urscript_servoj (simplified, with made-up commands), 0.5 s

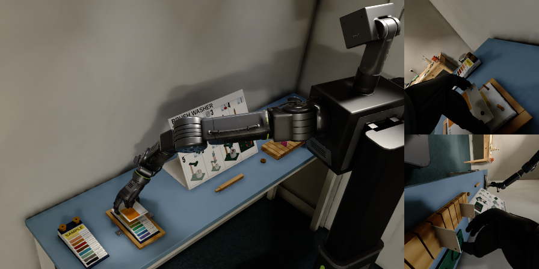R joints 29 62 -55 80 -46 42 30, 509 -310 118, 68 19 -70, -26 96 0, 19, tips 13 23 105, 20 55 105, 6 56 106, -8 34 56, -17 33 50. L joints 71 65 -125 67 -118 56 -48, 385 616 59, 0 0 -100, 24 -97 0, 74, tips 13 5 104, 20 -83 105, 5 -81 105, -9 -36 48, -18 -35 44. Torso joints 862. Base. Camera -639 964 1157, 69 -43 -58, -48 -88 8
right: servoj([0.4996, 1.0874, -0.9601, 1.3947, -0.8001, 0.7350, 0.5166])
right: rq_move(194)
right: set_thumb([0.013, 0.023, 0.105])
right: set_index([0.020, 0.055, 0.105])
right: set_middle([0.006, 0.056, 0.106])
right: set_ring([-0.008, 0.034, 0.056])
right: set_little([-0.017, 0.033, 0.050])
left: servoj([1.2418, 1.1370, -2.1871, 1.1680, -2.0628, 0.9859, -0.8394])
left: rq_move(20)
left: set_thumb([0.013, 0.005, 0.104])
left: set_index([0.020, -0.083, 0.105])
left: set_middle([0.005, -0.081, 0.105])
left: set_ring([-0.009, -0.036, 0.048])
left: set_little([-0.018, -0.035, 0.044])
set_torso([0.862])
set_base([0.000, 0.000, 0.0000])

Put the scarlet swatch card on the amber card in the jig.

right: servoj([0.4758, 1.0071, -0.9581, 1.2819, -0.7925, 0.7477, 0.4442])
right: set_little([-0.018, 0.033, 0.050])
left: servoj([1.2043, 1.0577, -2.1574, 1.0219, -1.9814, 0.9533, -0.9223])
left: rq_move(67)
left: set_thumb([0.013, -0.005, 0.105])
left: set_index([0.020, -0.076, 0.106])
left: set_middle([0.005, -0.078, 0.105])
left: set_ring([-0.009, -0.035, 0.048])
left: set_little([-0.018, -0.035, 0.043])
set_base([0.000, 0.000, 0.0001])
